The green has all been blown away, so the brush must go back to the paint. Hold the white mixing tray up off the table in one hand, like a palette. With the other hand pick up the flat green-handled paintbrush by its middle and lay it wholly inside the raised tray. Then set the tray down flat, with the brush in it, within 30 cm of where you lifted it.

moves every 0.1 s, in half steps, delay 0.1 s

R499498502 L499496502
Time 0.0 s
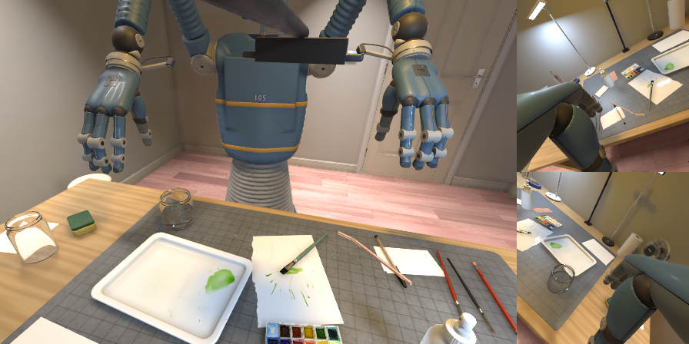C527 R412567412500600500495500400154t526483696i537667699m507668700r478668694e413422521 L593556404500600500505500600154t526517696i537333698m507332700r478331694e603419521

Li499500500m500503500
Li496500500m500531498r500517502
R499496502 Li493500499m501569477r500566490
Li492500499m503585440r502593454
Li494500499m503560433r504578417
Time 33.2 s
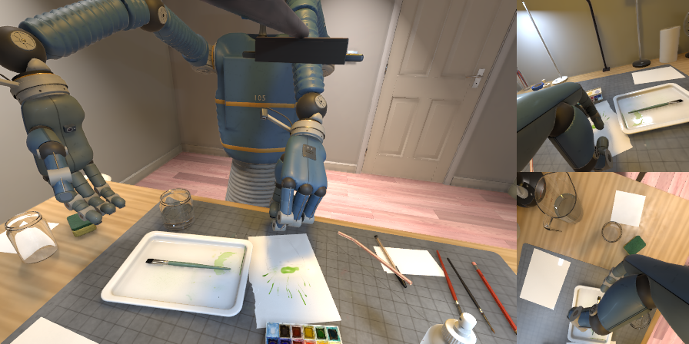C527 R421567354578545456461589523077t583532692i537637701m506633698r478639693e414475481 L513595369472595487492511599007t529449676i532401679m511430620r482436606e534459488

hold
hold
R503494505499500502500
L499498504
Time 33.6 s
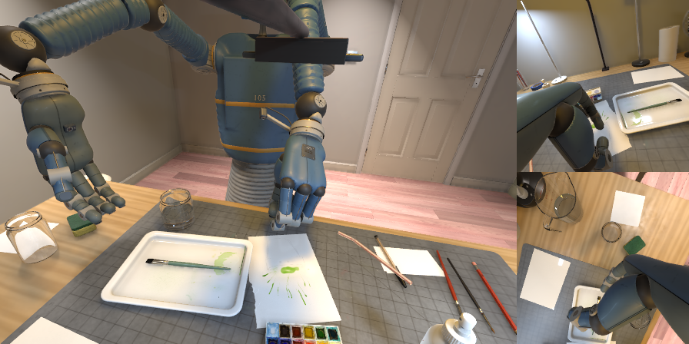C527 R421566354578545456461589523077t583532692i537637701m506633698r478639693e414475481 L513594370472595488493511599007t529449676i532401679m511430620r482436606e535458488

hold
hold
hold
hold
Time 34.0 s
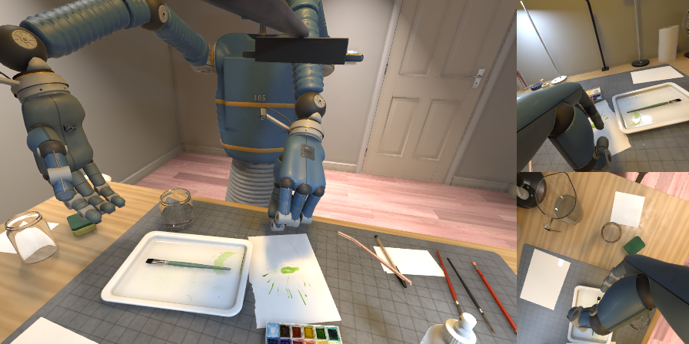C527 R421566354577546456460589523077t583532692i537637701m506633698r478639693e414474481 L513595370472595488493511599007t529449676i532401679m511430620r482436606e535458488

hold
hold
hold
hold
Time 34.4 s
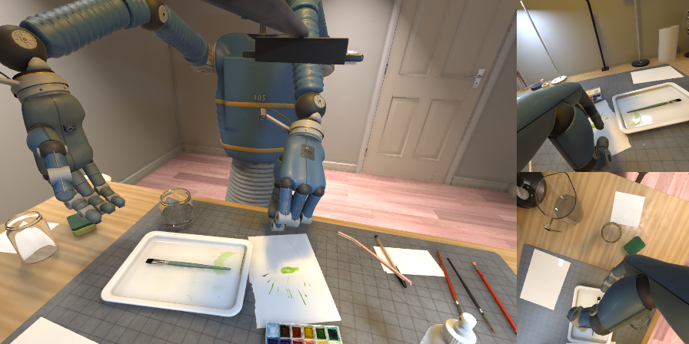C527 R421566354577546456460589523077t583532692i537637701m506633698r478639693e414474481 L513595370472595488493511599007t529449676i532401679m511430620r482436606e535458488

hold
hold
hold
hold
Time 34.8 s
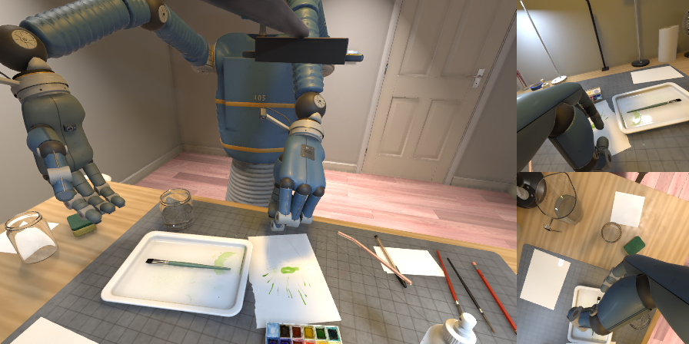C527 R421566354577546456460589523077t583532692i537637701m506633698r478639693e414474481 L513595370472595488493511599007t529449676i532401679m511430620r482436606e535458488

done
